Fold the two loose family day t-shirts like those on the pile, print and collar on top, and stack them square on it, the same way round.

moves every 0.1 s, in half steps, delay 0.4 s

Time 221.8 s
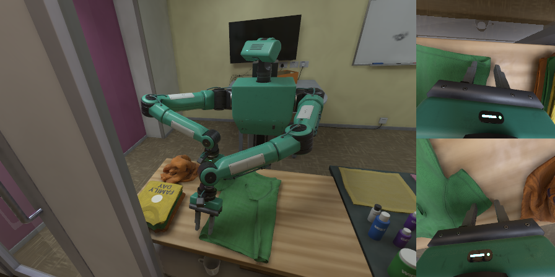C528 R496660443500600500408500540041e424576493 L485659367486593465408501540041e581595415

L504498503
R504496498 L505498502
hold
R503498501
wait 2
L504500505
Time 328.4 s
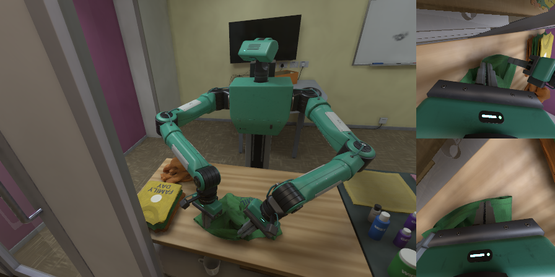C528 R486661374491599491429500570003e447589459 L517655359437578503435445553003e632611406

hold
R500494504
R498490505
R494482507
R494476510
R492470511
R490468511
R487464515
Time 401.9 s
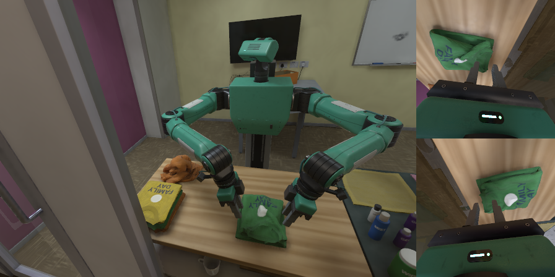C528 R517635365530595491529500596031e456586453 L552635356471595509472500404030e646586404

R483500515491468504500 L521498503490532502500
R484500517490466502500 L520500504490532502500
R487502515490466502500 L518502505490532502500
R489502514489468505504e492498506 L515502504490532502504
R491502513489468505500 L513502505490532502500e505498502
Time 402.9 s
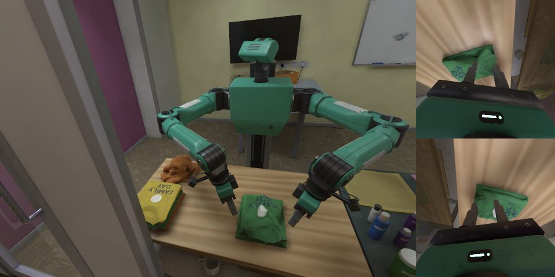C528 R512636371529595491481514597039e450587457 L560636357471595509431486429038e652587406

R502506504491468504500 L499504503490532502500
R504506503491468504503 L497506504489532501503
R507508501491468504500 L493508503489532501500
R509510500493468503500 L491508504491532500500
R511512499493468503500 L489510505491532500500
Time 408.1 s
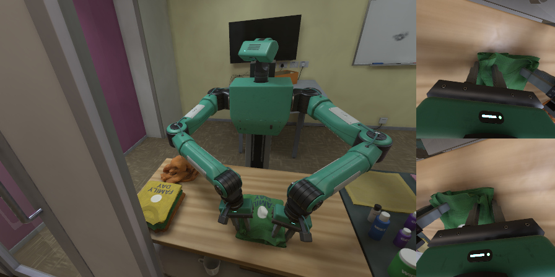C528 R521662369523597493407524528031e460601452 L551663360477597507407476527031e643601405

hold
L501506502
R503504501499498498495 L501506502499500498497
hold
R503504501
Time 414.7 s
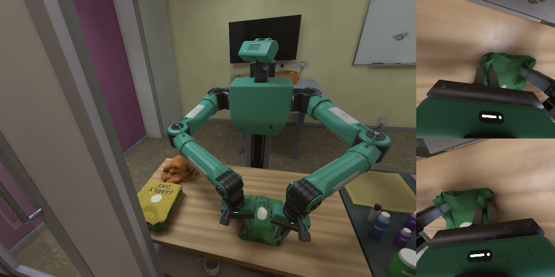C528 R523662368524597493407525527009e461601451 L550663360476597507407475527009e643601405

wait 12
R498504501499502503500 L503502501497502499500
R496500502497502504500 L503498501496502500500
R497494504495500504500 L503494501496500500500
R497488504495500503500 L504486503496500500500
R496484502 L504480503494500501500
R496478502495502503500 L504476503494500501500
R498472505489500505500 L502472504490500502500
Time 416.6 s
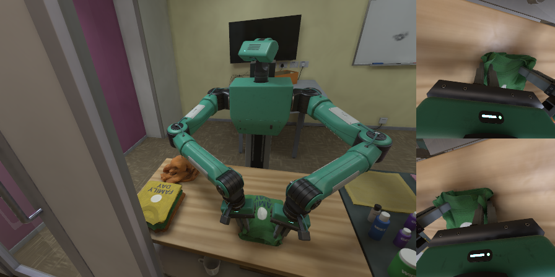C528 R523661368523597492407524527009e460600451 L550662360476597506407475528008e644601405

R499468507485500505500 L502468508485500505500
R500464509483500506500 L502462510482500504500
R503460512483500506500 L505458511482500504500
R502456514483500506500 L504458514482500504500
R503456516483500506500 L505458515483500506500
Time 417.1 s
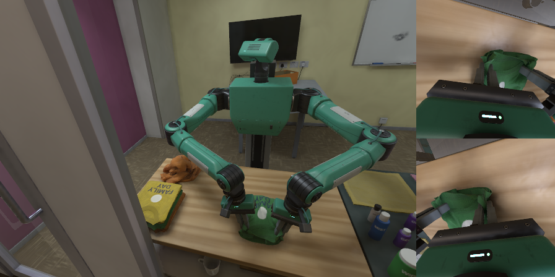C528 R522656369520597484406524526008e456596453 L550657360474597499408476530008e648598405

R504454518480500505500 L504454518481500507500
R506454522478500506500 L506452522478500506500
R507452528479500508500 L508452527478500506500
R508452531479500508500 L510452531478502506500
R509454533478500506500 L511454532478500506500
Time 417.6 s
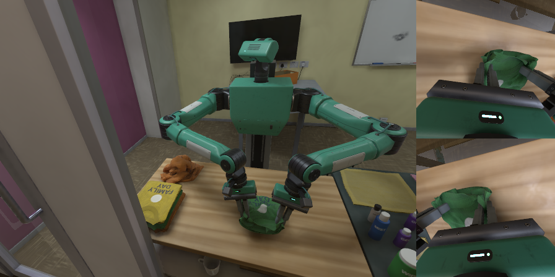C528 R523645372515594468405523522008e450590457 L551646364469594482409477534008e657593407

R509456533478500506500 L509454533478500506500
R508458536481500507500 L510456535480500505500
R509460538483500506500 L511460537483500506500
R512462539483498506500 L512464539483500506500
R512462539483500506500 L512464539482500504500e522486509
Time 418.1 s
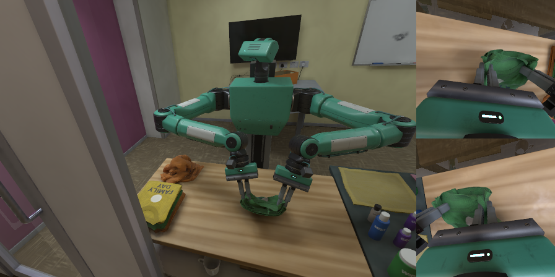C528 R526633379510586449404521517008e444583462 L554633371464586463410479539008e666588410

R509462538483500506500 L511462537482500504500e519486508
R509458533485500505500 L509458533482500504500e517486508
R507454528486500504500 L507454530486500504500
R507450523491500504500 L507448523490500502500
R505444520491500504500 L505442520492500502500
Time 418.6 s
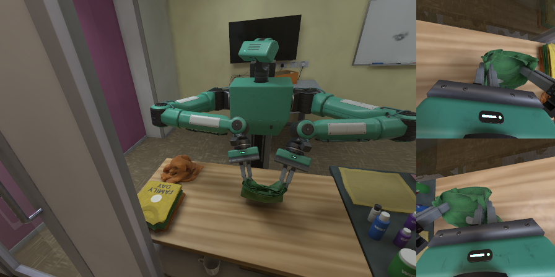C528 R529622389505576435403519514008e442577464 L557623381460576449411481542008e672585413

R504440518491500504500 L505438520492500502500
R503434516492500502500 L506434517492500502500
R504436514492500502500 L504436514492500502500
R502458508 L502460508
L499486503498500501500
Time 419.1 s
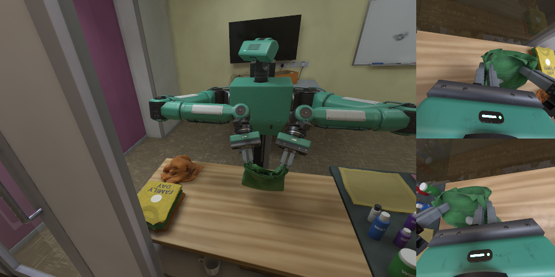C528 R531607396502568426402516511008e442570466 L559607388457568440412483545008e675579414

hold
hold
hold
hold
hold
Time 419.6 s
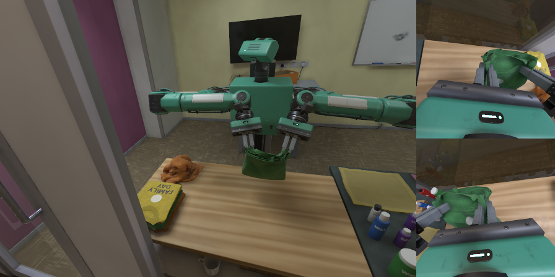C528 R531598397502565424402516511008e442566467 L559598389456565438412484545008e675575415

hold
hold
hold
hold
B500498500
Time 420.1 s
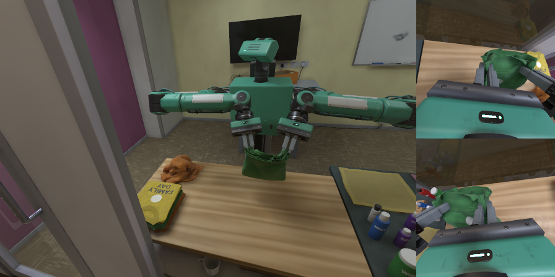C528 R531598397502565424402516511008e442566467 L559599389456565438412484545008e675575415

B500490500
B500478500
L494498505 B500466500
B500456500
B500447500
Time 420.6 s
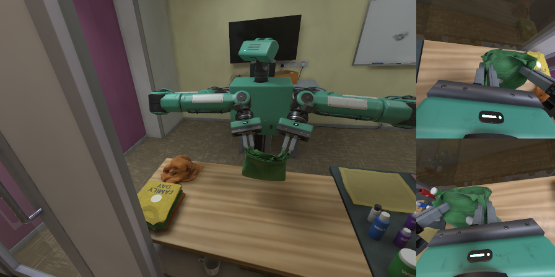C528 R531598397502565424402516511008e440566467 L558599389456565438412483545008e673575416

B500441499
B500438499
B500436500
B500437500
B500440500
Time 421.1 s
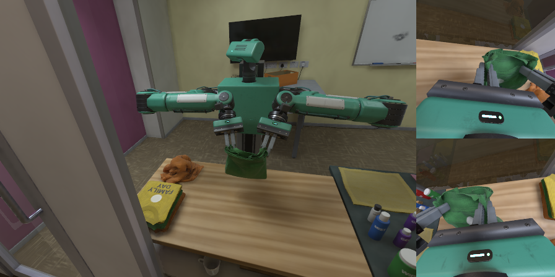C528 R509598404502565424402516511008e416566475 L536599396456565438412484545008e649575422

B500446499
B500453499
B500463500
R505498502 B500474500
B500487500
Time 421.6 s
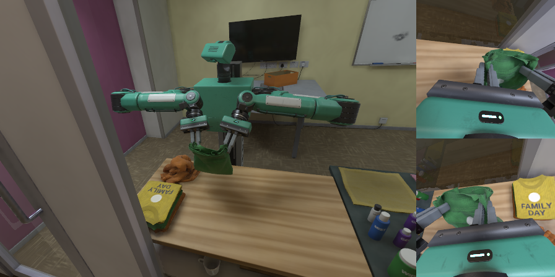C528 R476598414502565424402516511008e384566484 L503599406456565438412484545008e617575432

hold
hold
hold
hold
hold
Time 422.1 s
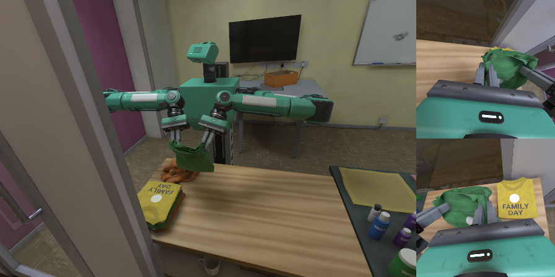C528 R461598418502565424402516511008e373566487 L489599410456565438412484545008e606575435

R499498503
hold
hold
hold
hold
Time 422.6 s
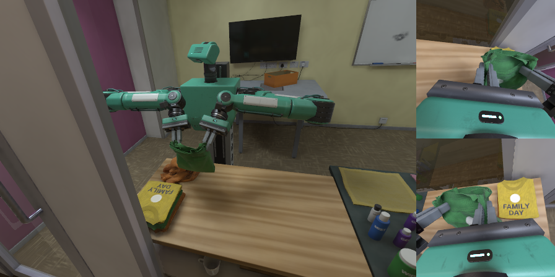C528 R462598418502565424402516511008e373566488 L489599410456565438412484545008e606575435

R465498501 L465498501
R431500499 L433500499
R415502498 L418502499
R421502497 L424502498
R433502499 L435502498
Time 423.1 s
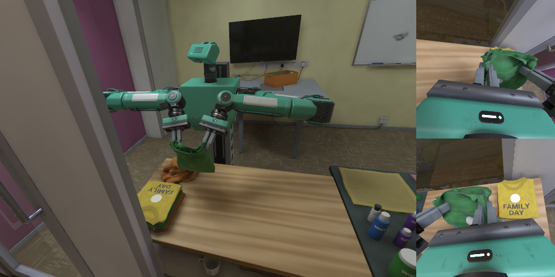C528 R460598417502565424402515511008e371566489 L487599409456565438412483545008e603575434

R439502498 L441502497
R443504496500498500500 L445504495
R448506493 L449506495500498500500
R454508495 L455506495
R460508495 L462506494
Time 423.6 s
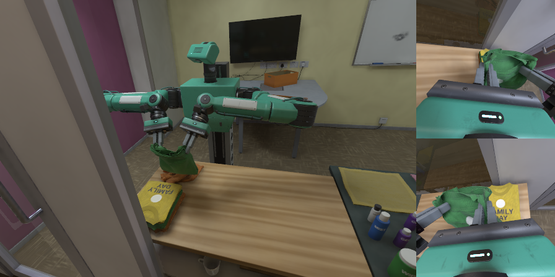C528 R440599416502565424402516511008e358571503 L467600408456565438412484545008e583574427

R466510494 L466510494
R471514494502500499500 L470514492502500499500
R472518493 L474518492
R475522494502500499500 L477522493502500499500
R481524493502500499500e498504505 L481526493503500501500
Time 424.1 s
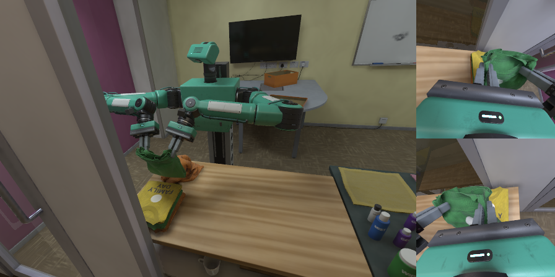C528 R427602414503565424402516510008e352575512 L454602406457565438412484544008e570575424

R484524494503500501500e497508504 L486524493503500501500
R492514497e498508501 L494514496
hold
L504498503
hold
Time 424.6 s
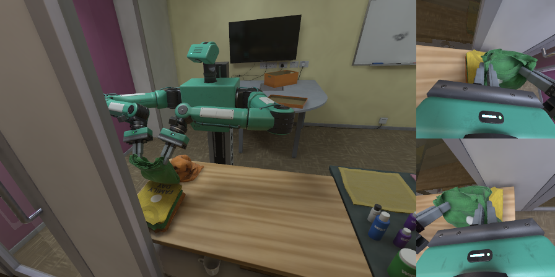C528 R420609412504567426402517510008e350578515 L448609404457567440412483544008e564578424

hold
hold
R504498500 L504498500
R505496502 L507498501
hold
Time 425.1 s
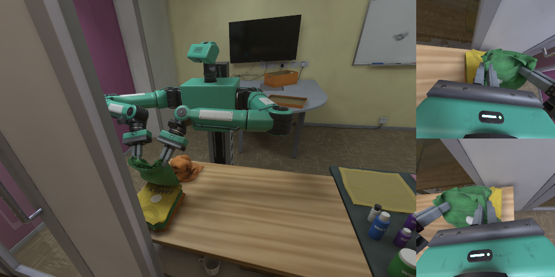C528 R420610412504567426402517510008e350578515 L447610404457567440412483544008e563579424

hold
hold
hold
hold
hold
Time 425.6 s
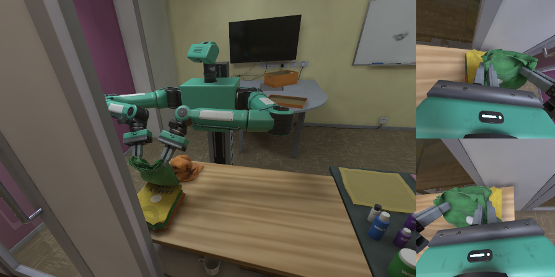C528 R420609412504567426402517510008e350578515 L448610403457567440412483544008e564579424

R504508503502502499500 L504508503
R504518505 L504518505
R504522505 L506520504
R504520503 L505518502501500497500
R500516496504500498500 L502516495504500498500
R498514486508500498500 L497514484508500498500
R494514474508500498500 L494514474510500498500
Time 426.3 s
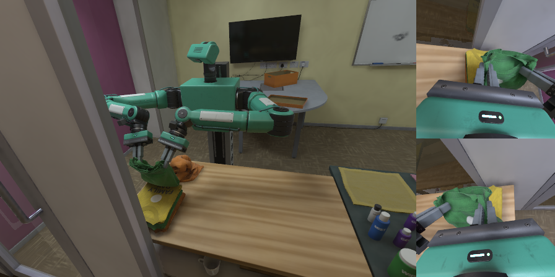C528 R421612412504568426402517511008e350579515 L448613404457567440412483544008e564580423

R492514469508500498500 L494514469507500497500
R492516469510500498500 L494516469510500498500
R493520470512500497500 L494518469512500497500
R493522470514500496500 L494522468512500497500
R493524470514500496500 L492524469514500496500
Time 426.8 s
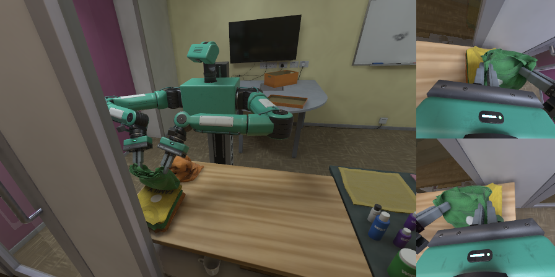C528 R420617408505571430402518512008e352581511 L447618399459572444411482543008e563583423

R493526470514500496500 L493528470514500496500
R493528472514500498500 L493530472514500496500
R493530475514500498500 L496530473514500496500
R493534477514500496500 L495532476515500495500
R494534478515500495500 L496534478515500495500
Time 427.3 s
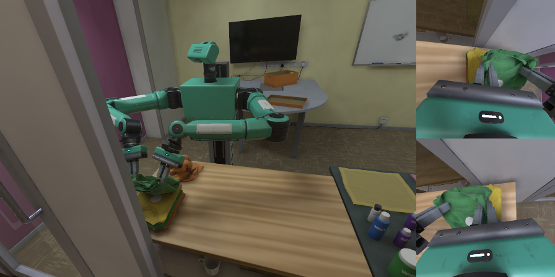C528 R417625398508580441403521515008e356582504 L444625390462580454411480541008e559586423

R495534480516500497500 L498534481514500496500
R498534486514500498500 L498534486514500496500
R498532490514500496500 L499534489515500495500
R498528492512500497500 L500528491512500497500
R497526495510500498500e515508480 L501524493510500498500
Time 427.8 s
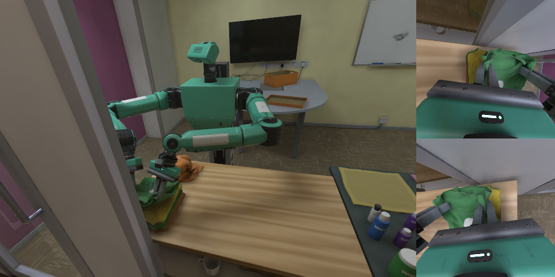C528 R415633391511587452404522517008e361586497 L442634383465587465410479538008e553590423

R501524497508500498500 L502522495508500498500
R501518497508500498500 L501520497508500498500
R500510500 L500510500
L501502502
hold
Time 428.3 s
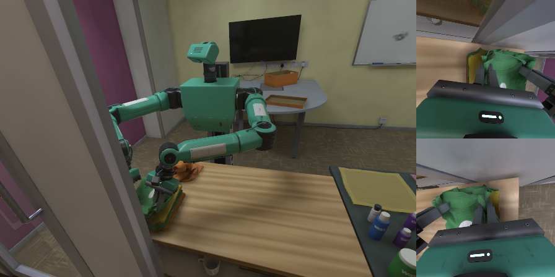C528 R414642388514591462405523520008e365588492 L442643380468592476409477535008e548594424

hold
hold
R504502503 L507500501
R506502504498500501500 L512500503
L514500502
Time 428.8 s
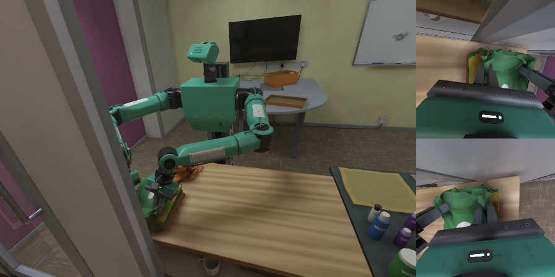C528 R414644388515592465405523520008e365589491 L441645380468592478409477535008e547595424

R503500501501500502506 L513500498500498500506
R501500502 L510500498
R499500503500500500509 L509498500499500498507
R497498504 L509496500
R497496504498500501507 L507496501498500501507
R493496503
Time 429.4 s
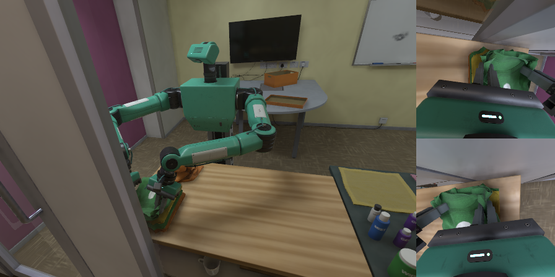C528 R414645388515592465405523520014e365589491 L444645380468592478409477534014e549595424

R493496503 L503498501500500500497
L503496501
R499498503
L503498501500500500509
hold
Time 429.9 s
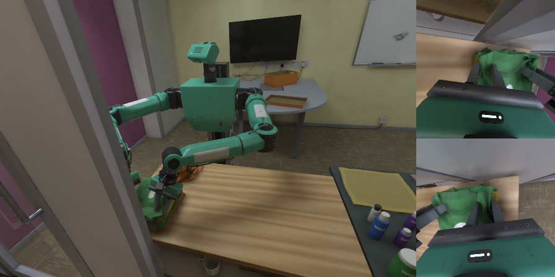C528 R413645389515592464405523520028e364589493 L445645379469592477409477534029e551595424

L501498502
hold
hold
hold
hold
hold
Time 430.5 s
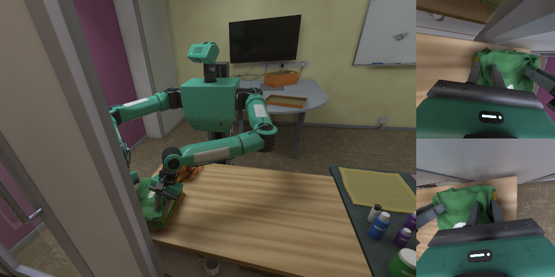C528 R412645389515592464405523520028e364589493 L445645379469592478409477534028e550595424

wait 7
R495498504500500500507 L507498501500500500508
R491496504500500500515 L513498498500500500515
R489496505 L513496498
R492496506500500500507 L511496499501502502507
R494496505 L509496500
R495494504 L509496500
R497486504 L507488501
R500476504 L505478502
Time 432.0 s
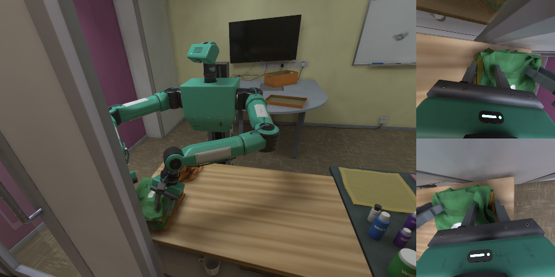C528 R410644390515592464405523520050e363589494 L447645379468592478409477535050e553595423

R500466504 L504466505
R500458504 L503456505
R502454504 L503454505
R503454505501500502500 L504456505
R504460509504500500500 L508460507502500499500
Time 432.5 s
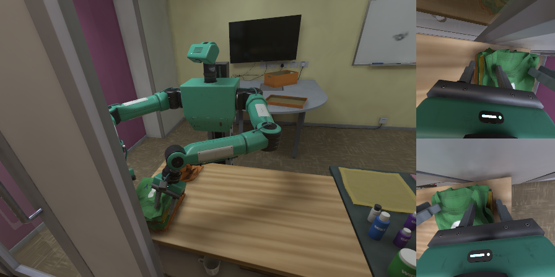C528 R409640390515592464405523520050e362587495 L448640379468592478409477535050e554593423

R507464514507500501500 L511466515505500496500
R509468524509500500500 L516468524506498495500
R513468536509500500500 L521466534506498495500
R515466546507500501500 L527468543506500495500
R519466555507500501500e493476512 L531468552506500495500
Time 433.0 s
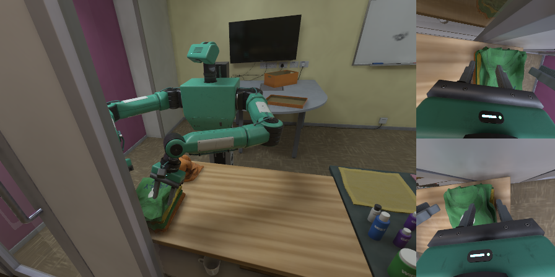C528 R409629392514593467405522521050e362582495 L450630380470593480409478534050e554587423

R523470562510500502500 L534470559506500495500
R524470569509500500500 L538470566507500497500
R527472576509500500500 L542472571507500497500
R529472584509502500500 L545472576508500494500
R530472587509502500500 L548474583508500494500
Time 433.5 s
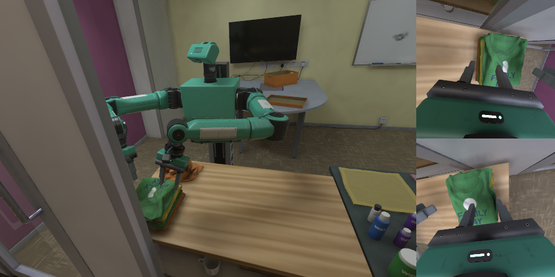C528 R413621405513596474405520523050e359576500 L457621393474595485407480532050e561583423

R529474586509500500500 L547476582506498495500
R519484555e493490514 L530486550
Re501492502 L510494517
hold
L500500500502502499500
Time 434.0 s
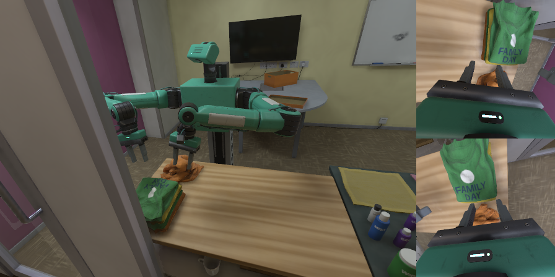C528 R421614427513597481405518525050e354573508 L469614413478597491406482530050e572579424

hold
L502498504500500500500
hold
hold
hold
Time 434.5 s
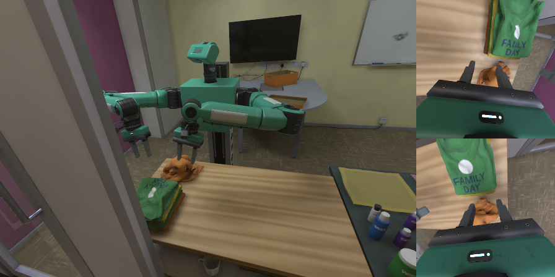C528 R421613429513598482405517525050e354572509 L470614415479597492406483531050e573579424

L501500502
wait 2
L501498502
hold
R508496516503500501500 L483502492499500498500
R516492543507500501500 L451508477499498494500
R521490563511500499500 L429514467498498492500
R523492567513500498500 L426520464497498493500
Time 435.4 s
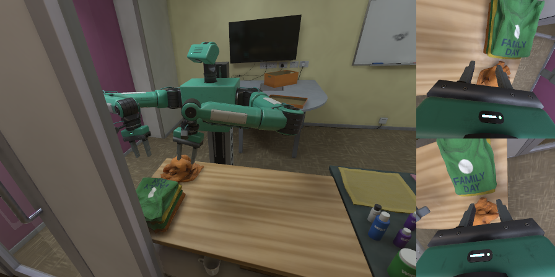C528 R421613429513598482405518525050e354572509 L469614415479597492406483530050e572579424

R527492567513500500500 L435526466496498491500
R533494564513500500500e503488501 L443530469496498491500
R536496563513500500500 L450536473497498493500
R540498561513500500500 L455542475497500493500
R548498559512500501500 L460550477496500491500
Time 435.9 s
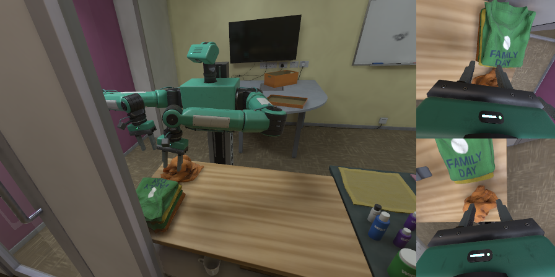C528 R427612444513599491405515527050e353571512 L453619407487599490405490529050e552578424

R558498557512500501500 L466558479497498493500
R549498543512500501500 L478548486497498495500
R525498519 L490522494
L500502500
hold
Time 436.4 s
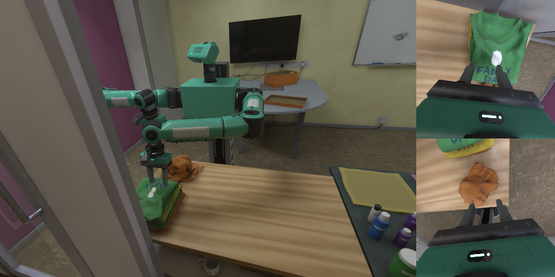C528 R438611460512599503405511529050e355568509 L440632400495599488404499528050e535582426

hold
R503498501
hold
L503496501
hold
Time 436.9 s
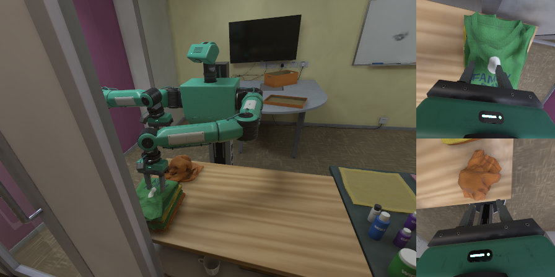C528 R441611463512599506405510529050e356567508 L439635399496599487404500528050e532584427

hold
L504498503
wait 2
L503502501
L503508501
L503510501
L503510501
L503510501
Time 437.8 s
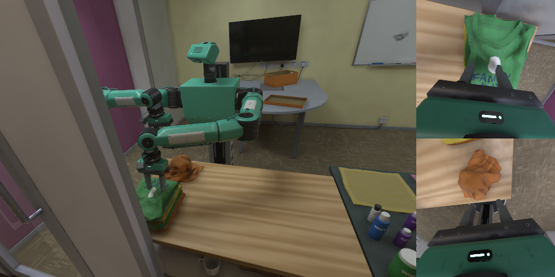C528 R441611463512599506405510529050e356567508 L439635399496599487404500528050e532584427

L503510501
L503508501
L502508504
L502508504
L503510501
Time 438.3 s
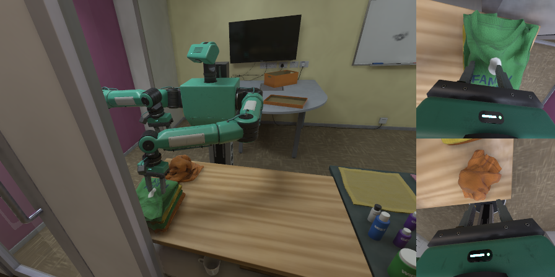C528 R441611463512599506405510529050e356567508 L439639399496599487404500528050e533585427

L503510501
L503510501
L503510501
L503510501
L502510504
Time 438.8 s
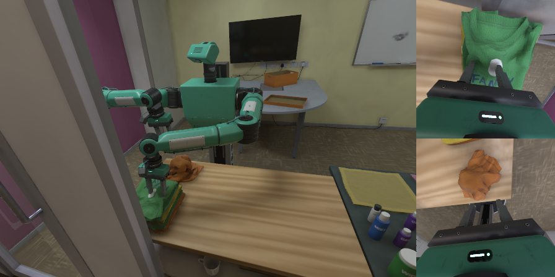C528 R441611463512599506405510529050e356567508 L439641399496599487404500528050e533587427

L502510504
L503510501
L503510501
L503510501
L503496501
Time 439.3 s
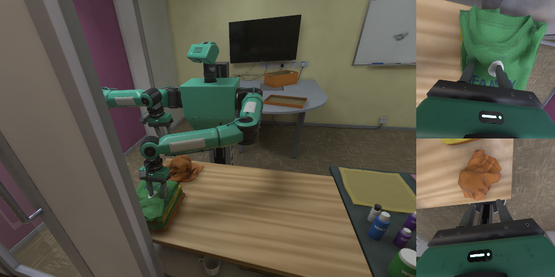C528 R441611463512599506405510529050e356567508 L439644399496599487404500528050e533589427

hold
hold
hold
hold
hold
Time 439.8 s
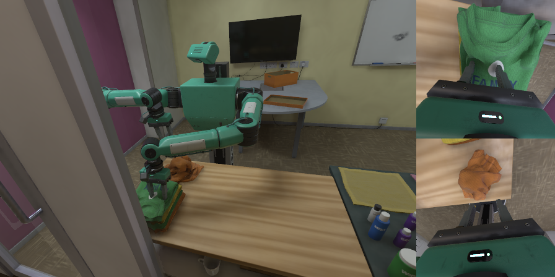C528 R441611463512599505405510529050e356567508 L439645399496599487404500528050e533589427

hold
L503478501
L503456501500502500500
L501448502
L502450504
L504452503
L506456504
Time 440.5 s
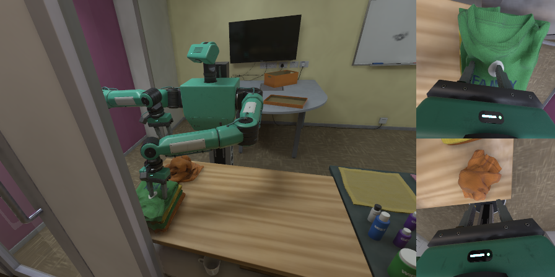C528 R441611463512599506405510529050e356567508 L439642399496599487404500528050e533587427

L512458507504500503500
L525460515507500506497
L540462523508500507500
L555462532508502507500
L564464541510502506500
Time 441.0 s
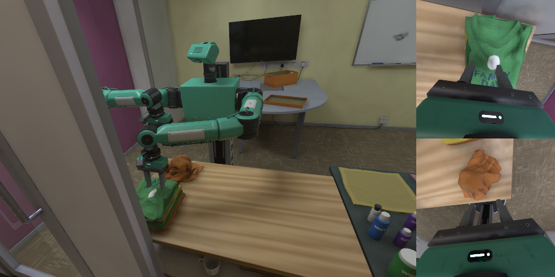C528 R441611463512599506405510529050e356567508 L439630399496599487404500529050e534580427

L566470546512500506500
L563478550512500506500
L560486551510500506497
L552492553510500506500
L546498556511502504500
